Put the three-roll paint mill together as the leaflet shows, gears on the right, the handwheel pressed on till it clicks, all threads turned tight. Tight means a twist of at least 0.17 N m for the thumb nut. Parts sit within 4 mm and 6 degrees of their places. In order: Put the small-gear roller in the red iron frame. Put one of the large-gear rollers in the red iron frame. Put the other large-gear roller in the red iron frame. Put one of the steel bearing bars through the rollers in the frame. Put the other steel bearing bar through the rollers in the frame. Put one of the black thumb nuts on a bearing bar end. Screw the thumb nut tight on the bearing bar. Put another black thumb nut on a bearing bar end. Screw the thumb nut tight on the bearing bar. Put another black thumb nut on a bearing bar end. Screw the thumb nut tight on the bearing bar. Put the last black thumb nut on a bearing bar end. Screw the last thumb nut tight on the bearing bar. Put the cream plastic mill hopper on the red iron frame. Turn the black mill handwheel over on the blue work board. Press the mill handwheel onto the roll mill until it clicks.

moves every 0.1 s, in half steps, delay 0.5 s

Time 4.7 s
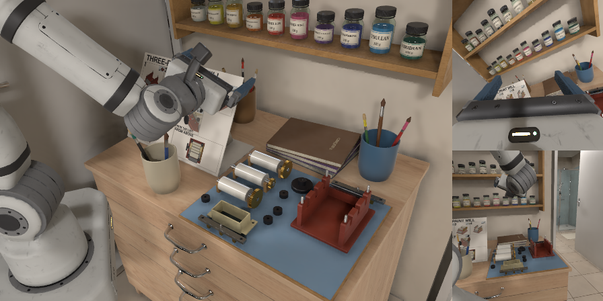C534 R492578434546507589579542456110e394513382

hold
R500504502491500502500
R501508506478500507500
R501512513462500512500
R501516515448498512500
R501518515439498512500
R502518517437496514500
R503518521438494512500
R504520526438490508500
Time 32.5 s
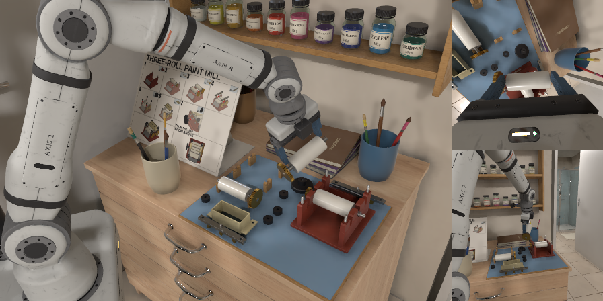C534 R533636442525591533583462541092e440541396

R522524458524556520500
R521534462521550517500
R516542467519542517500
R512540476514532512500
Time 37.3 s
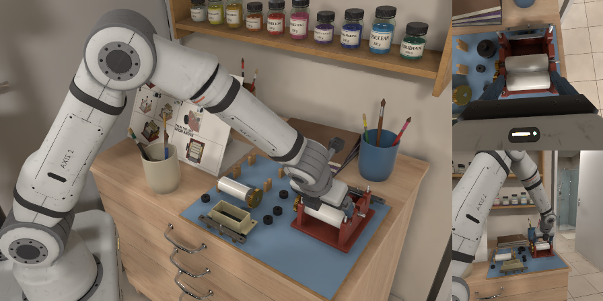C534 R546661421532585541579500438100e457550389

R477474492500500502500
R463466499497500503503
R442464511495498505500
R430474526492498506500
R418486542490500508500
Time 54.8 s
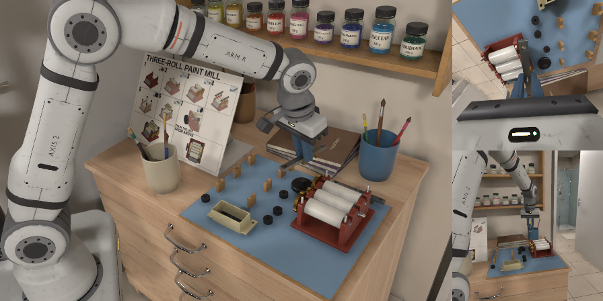C534 R535638434515597516434498575013e445544397

R498500500
hold
hold
R500504502
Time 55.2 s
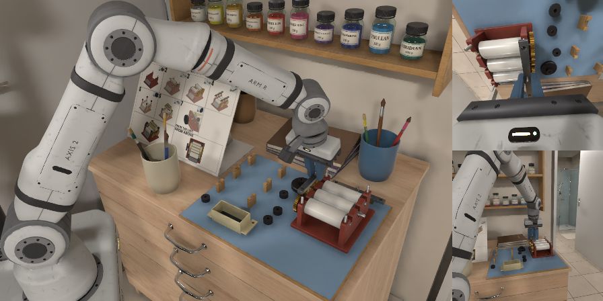C534 R541653436516597520422500562013e455550399

R500508502
R498510501
R498508501
R500508500
R500508500
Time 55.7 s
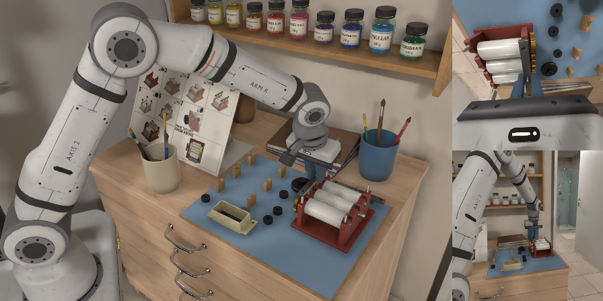C534 R541653436516597520422500562013e455550400

R500508500
R500508500
R500510500
R498510500
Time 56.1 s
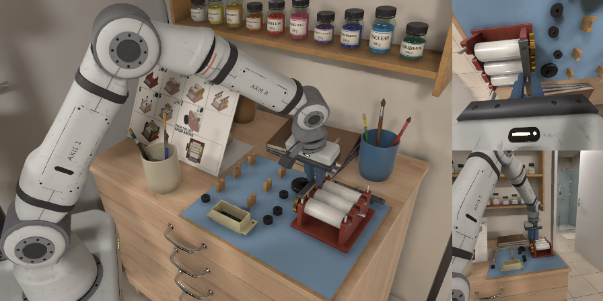C534 R541655436516597520422500562013e456551400

R498508500
R500508500
R500508500
R500508500
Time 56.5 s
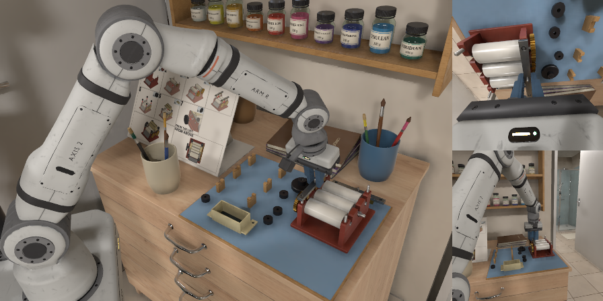C534 R541658436516597520422500562013e457552400

R500504500
hold
hold
R500500500
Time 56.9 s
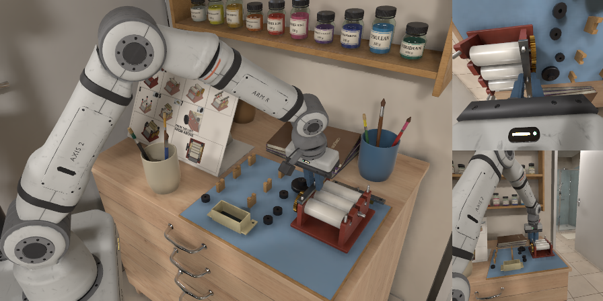C534 R541660436516597520422500562013e458553401

hold
hold
hold
R500498500
hold
hold
hold
R500500500500500500510
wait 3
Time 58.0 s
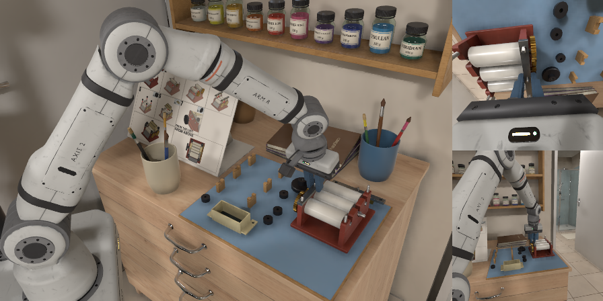C534 R541661436516597520422500562013e458553401

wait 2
R497490497
R495480495
R499466496500508502500
R508460500501520506497
R521462507500536508500
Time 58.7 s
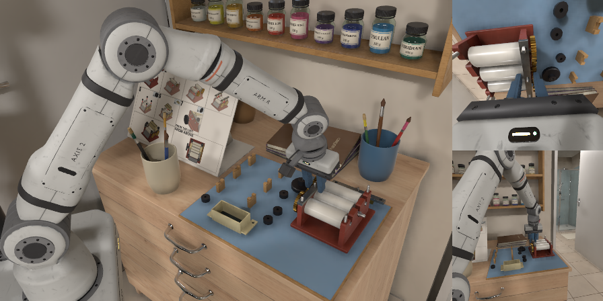C534 R541661436516597520422500562023e458553401

R532468514498550510500
R540484520497564512500
R548498524497574512500
R552510525498576510500
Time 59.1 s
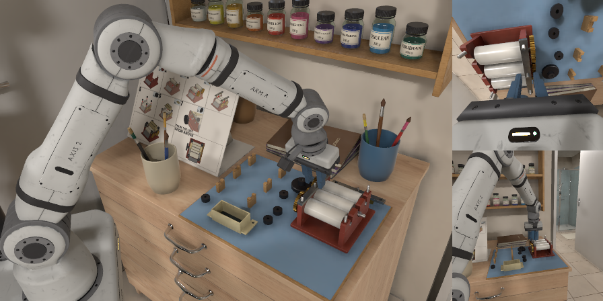C534 R541654436515597519427498568022e456551400

R552516525498576508500
R551524527497578505500
R552530525495578503500
R550536524496574501500
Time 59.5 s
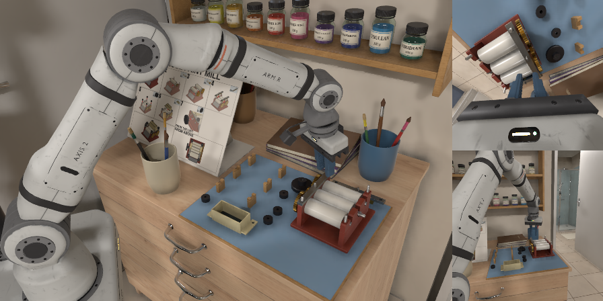C534 R548650439514598511458495591020e459554403

R544540523496568499500
R535540517498556500500
R526534512499540498500
R515520508499522498500
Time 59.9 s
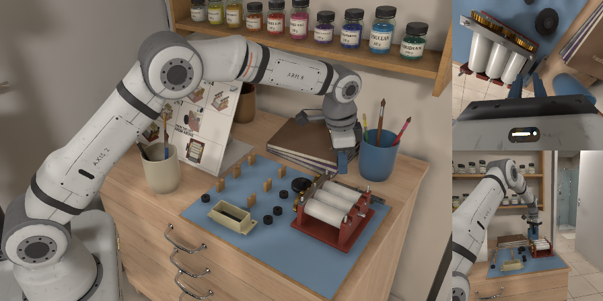C534 R561655446512599499522498598020e472570412

hold
hold
hold
hold
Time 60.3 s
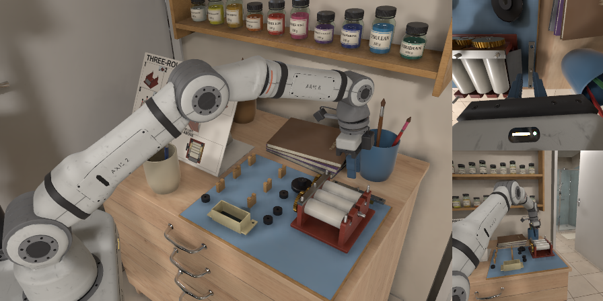C534 R568663449510599493558500581020e479582416

R503510497
R507524496
R509534496500498500500
R509536496
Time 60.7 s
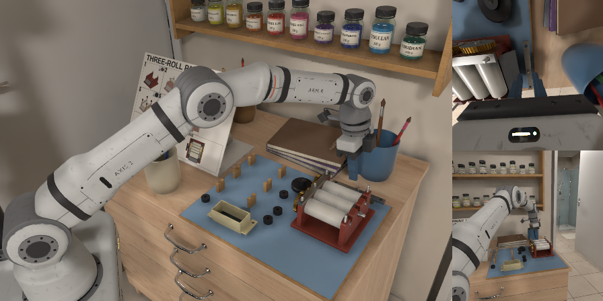C534 R569664450510599491563500578020e481586418

R507536496500498498500
R505532497
R502524499
R500518498
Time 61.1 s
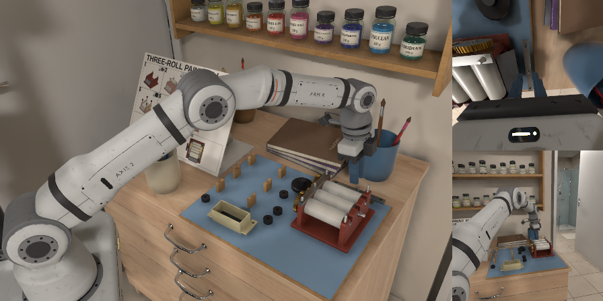C534 R571669450510599491562500578020e482588418

hold
hold
R500498500
R500500500500500500480
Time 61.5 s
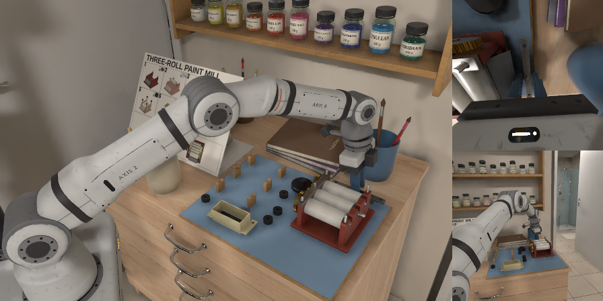C534 R572675449511599492562500579020e484591418

hold
hold
hold
hold
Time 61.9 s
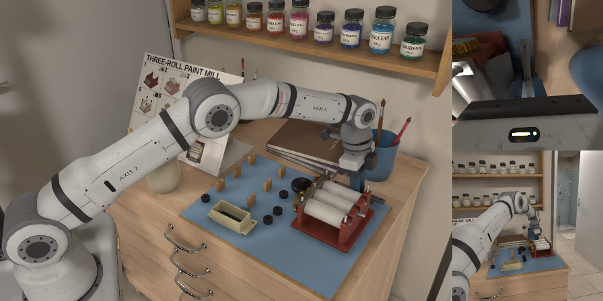C534 R572677449511599492562500579020e484592418

hold
R500490500
R500480500
R500462498
R499448498500498500500
R498430493500492502500
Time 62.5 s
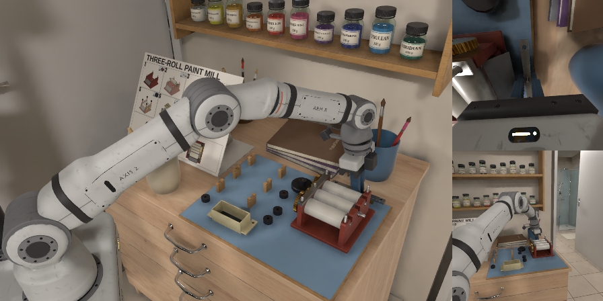C534 R572677449511599492562500579013e484592418

R497416489500484502500
R493406480501470502500
R490400473501456502500
R486404464499444504500
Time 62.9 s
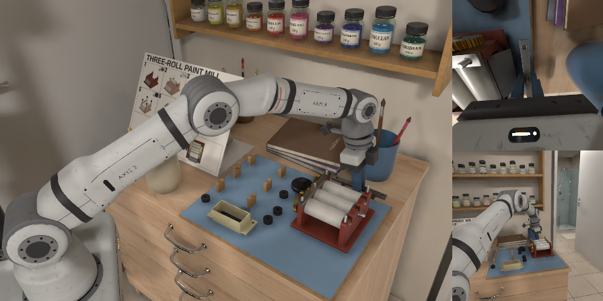C534 R572670449511599492561500579013e483589417

R484418457499434504500
R483434451501428504500
R484450449501424502500
R484476449502422500500
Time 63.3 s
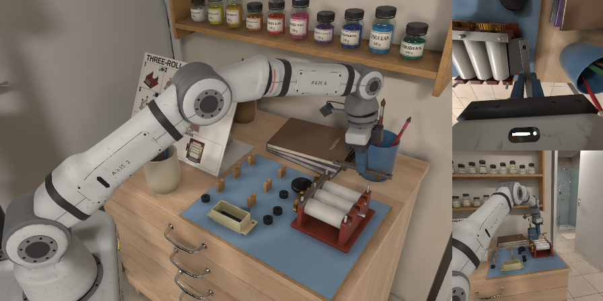C534 R571653445511599494547500588013e480582415

R483498451502422500500
R483522453500424498500
R484544455501430496500
R487562462501442496500
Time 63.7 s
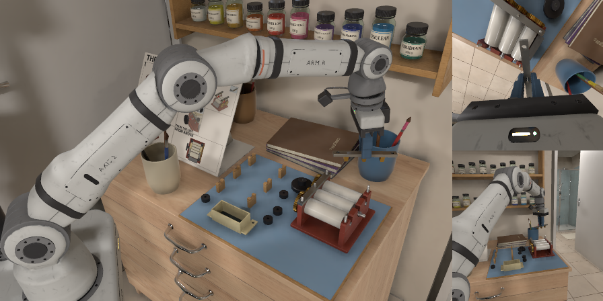C534 R568636434510600501490500600013e474569405

R491566471501456496500
R494556482500474498500
R496540491500486500500
R499520498500494500500
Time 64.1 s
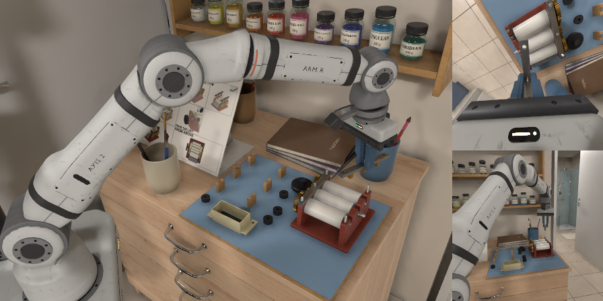C534 R564639425509599507443499582013e471564400

hold
R498498500
hold
hold
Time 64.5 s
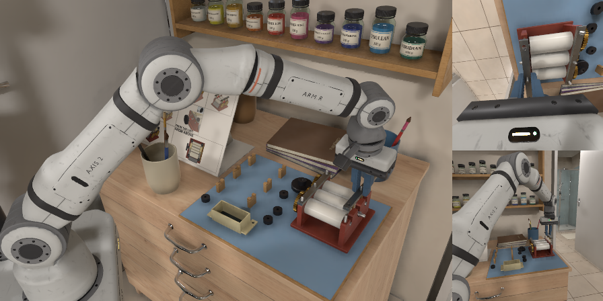C534 R563652420508599511423499563013e472564396

R498500500
R496502501
R496504501500500498500
R496504501
R496506499
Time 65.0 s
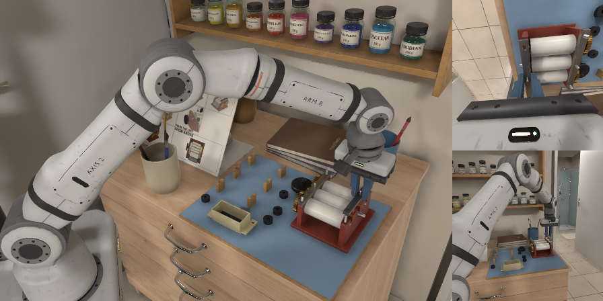C534 R563654419508599511422499562013e472564396

R498506500
R500508500
R500508500
R500510500500500500500
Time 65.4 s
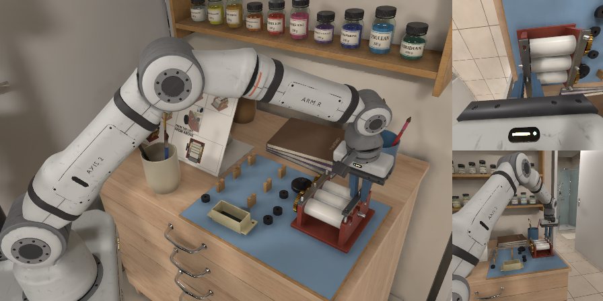C534 R562655420509599511422500562013e472564396

R498508500
R498508500
R500508500
R500508500
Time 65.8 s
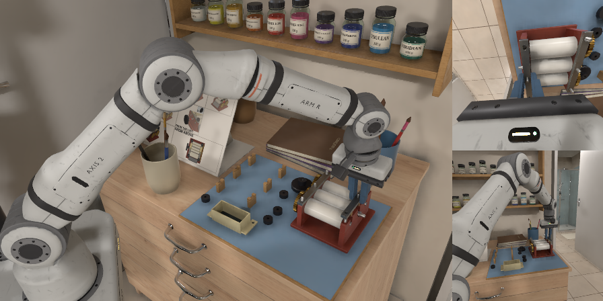C534 R562657419509599511422500562013e472564396

R500508500
R498508500
R498508500
hold
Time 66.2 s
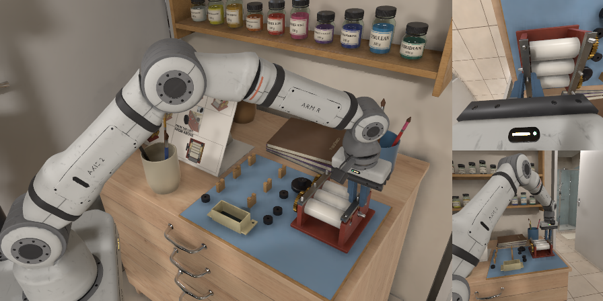C534 R562659419509599511422500562013e473565396

hold
R500498500
hold
hold
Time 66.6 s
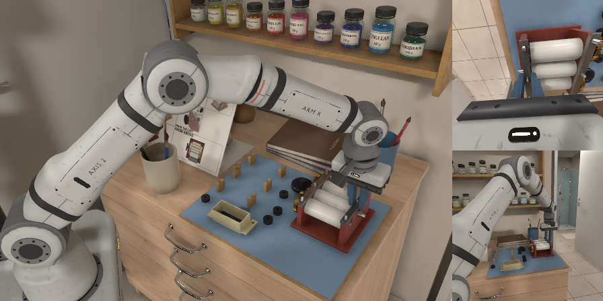C534 R562661419509599511422500562013e473565396

hold
R500500500500500500510
hold
hold
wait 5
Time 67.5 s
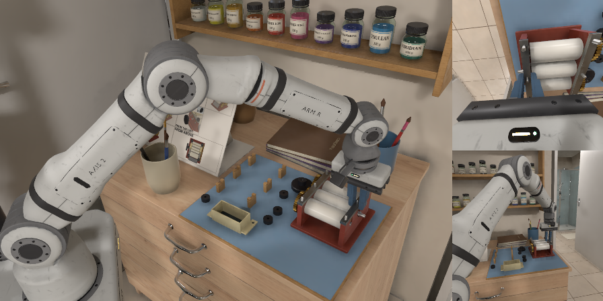C534 R562661419508599511422500562022e473566396

R498488500
R496478499500498500500
R486466505498490500500
R476460515496480499514
R457460533494464499500
R441472548492450500500
R429492563490436500500
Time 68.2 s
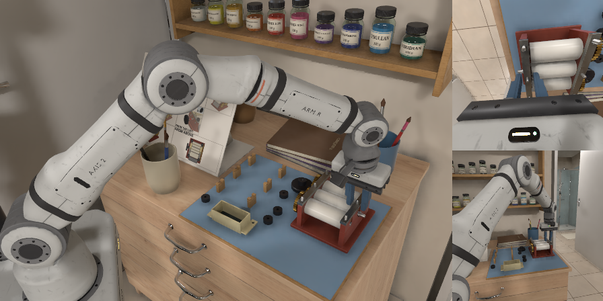C534 R562659419509599511421500562023e472565396

R423510572489426502500
R421524573489424502500
R421536572491428502500
R426544567493432502500
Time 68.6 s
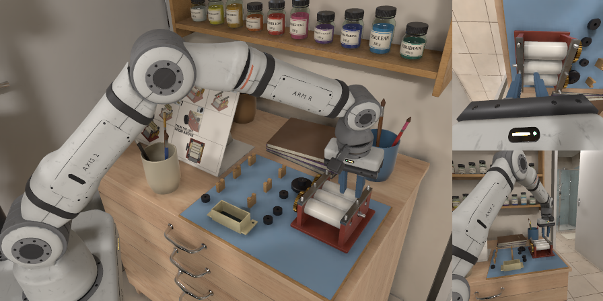C534 R554651424507599509410503544033e465558399

R437548559493440502500
R450546546495454503500
R463538532497466503500
R482520516500482502500
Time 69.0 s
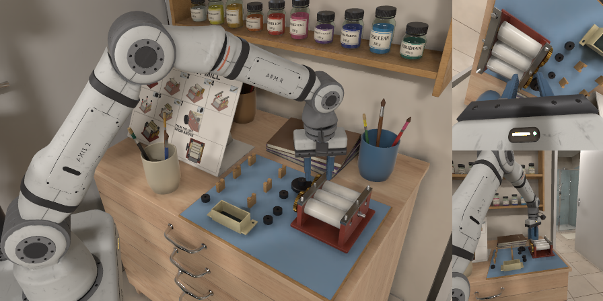C534 R537655439504600504400504491037e458554406

R495506505
hold
hold
R500512500
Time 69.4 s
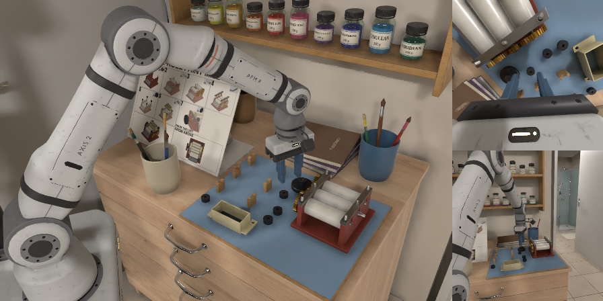C534 R525664451501600500412501452037e456555413

R500526500
R500536500
R500540500
R500538500
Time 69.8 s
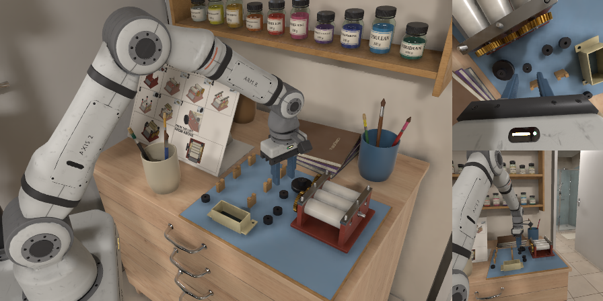C534 R523666452500600500415500448037e456555414

R500534500
R500526500
R500518500
R500508500
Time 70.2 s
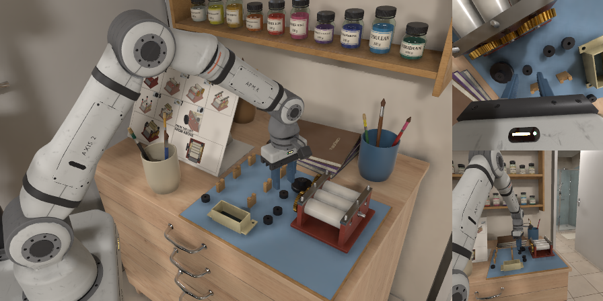C534 R523672452500600500415500448037e459558415

hold
R500500500500500500463
R500500500
hold
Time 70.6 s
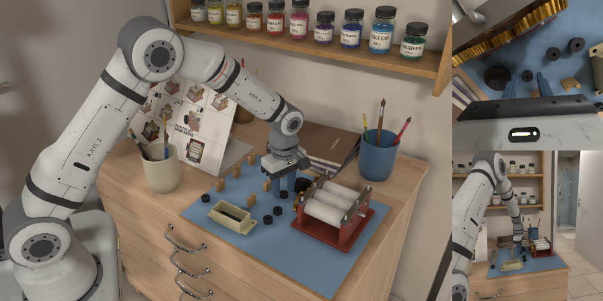C534 R523679452500600500415500448037e461561416

hold
hold
hold
hold
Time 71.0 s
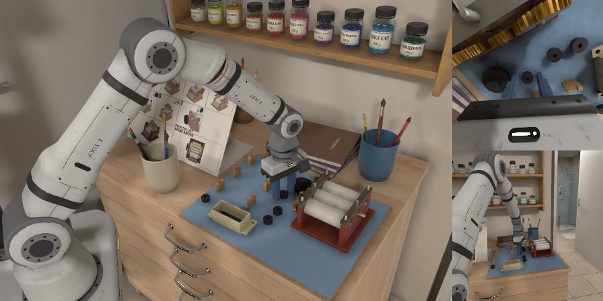C534 R523680452500600500415500448037e462561417

hold
R500490500
R500476500
R501460496500496500500
R503446488500490502500
R507434471500476502500
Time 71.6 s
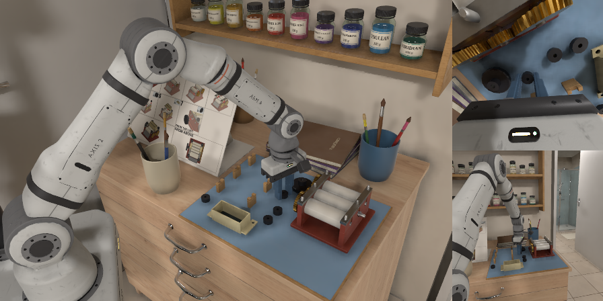C534 R523680452500600500415500448023e462561417

R512426451498458500500
R517426430498438500500
R522432419500426502500
R522448417500426502500
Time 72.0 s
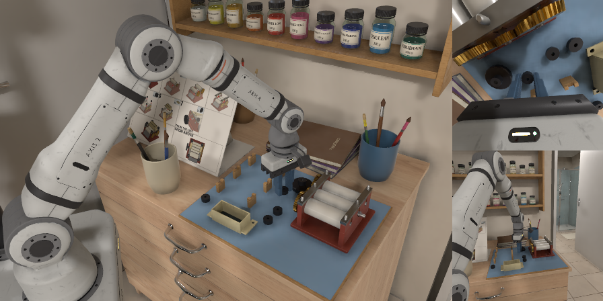C534 R523675452500600500415500447023e460559415

R520468427498432500500
R513486446498450500500
R508500467498468501500
R504502484500484500500
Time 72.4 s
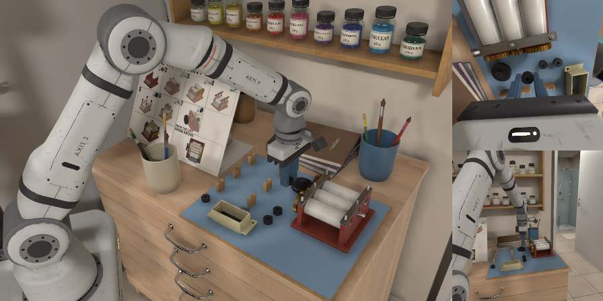C534 R526660442500600500435500424023e455552408

R501502496500496500500
hold
hold
hold
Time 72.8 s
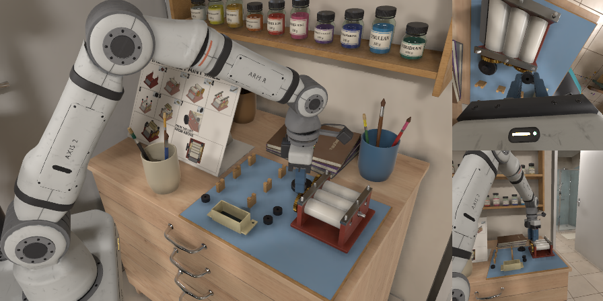C534 R531652425499600499481499402023e454550400

R500502498500500498500
R500506498503500497500
R498508500
R498508500
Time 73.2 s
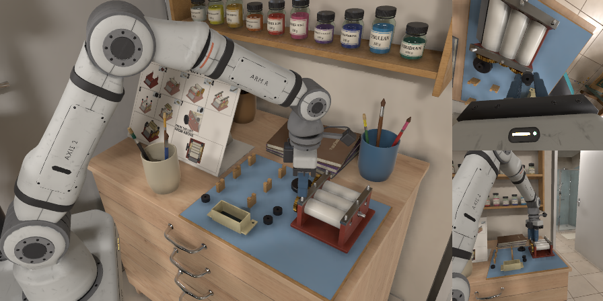C534 R531653424499600499485499401023e454550399

R500510500
R500510500
R500508500
R500510500
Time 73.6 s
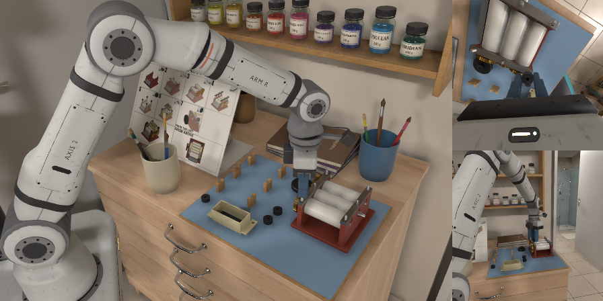C534 R531653424500600500485500401023e454549399

R500514500
R500510500
hold
hold
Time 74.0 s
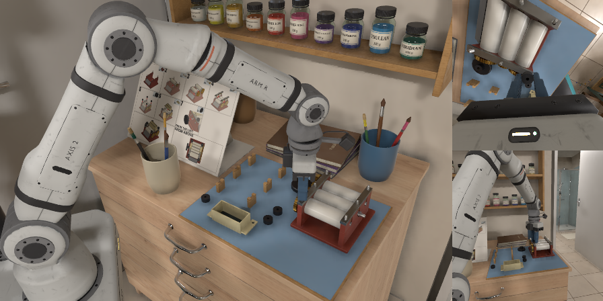C534 R531655424501600500485500401023e454550399

R500502502500546500500
R500502502500594500500
R500502502502612500500
R500502502502614500500
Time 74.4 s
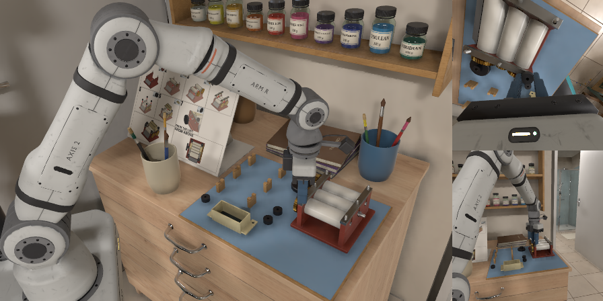C534 R531657424500600500485500401023e455550399

R500502502502614500500
R500502502502614500500
R500502500502614499500
R500502500502614499500
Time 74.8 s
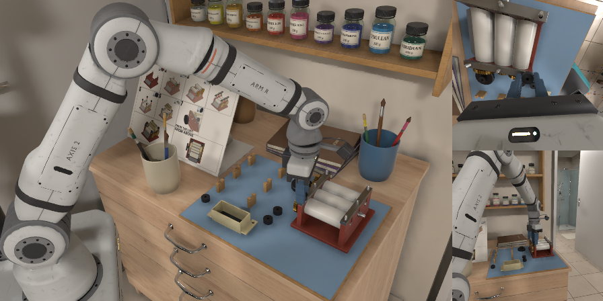C534 R531657424500600500453500412023e455550400

R500502500502616500500
R498502501500616500500
R498502501500614500500
R498502501502614500500
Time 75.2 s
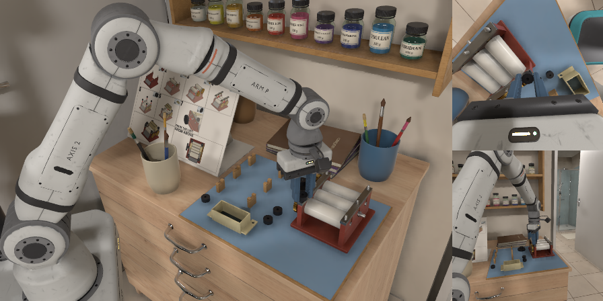C534 R531657424500600500403500477023e455551400

R498502501502614500500
R498502501502614500500
R498502501502614500500
R498502501502614500500
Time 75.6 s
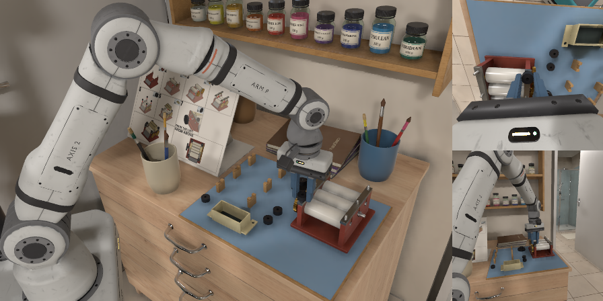C534 R531657424500600500426501567023e455550400

R498502501502614500500
R497502503502614500500
R497502503502614499500
R497502503502614499500
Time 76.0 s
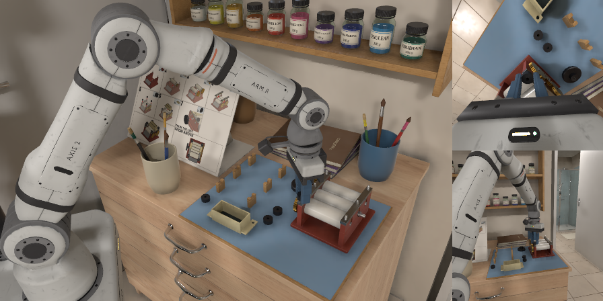C534 R531657424500600500491501600023e455551400

R499502504502614500500
R499502504502614500500
R499500504502614499500
R499500504502614499500
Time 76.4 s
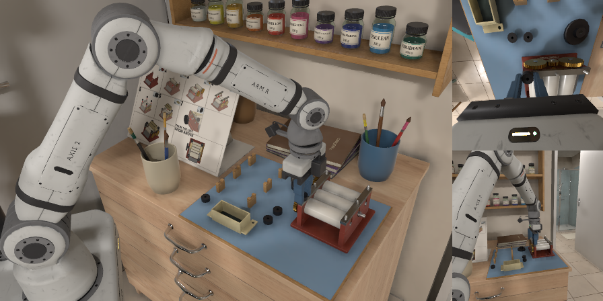C534 R531657424500600499569500573023e455551400

R499500504502614499500
R499500504502606499500
R500500502502568499500
hold
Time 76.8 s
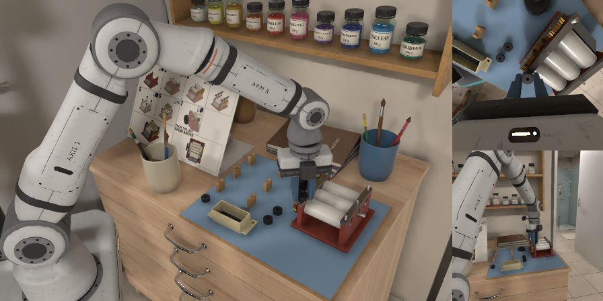C534 R531657424500600499599500485023e455551400

hold
hold
R500500502500502500510
R500500502500502500509
